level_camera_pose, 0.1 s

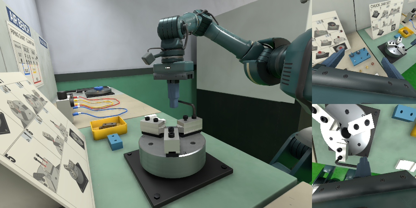R 47 118 477, 0 100 -2, -77 1 63, 0. L 219 -55 72, -79 60 8, 20 13 97, 110. Base. Camera 263, -1 24 97, 100 6 0
R512530369500600498423501563000 L555486268421560508520513597110 B500500500

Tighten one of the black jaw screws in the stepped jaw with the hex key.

R520530373500600499422501563000
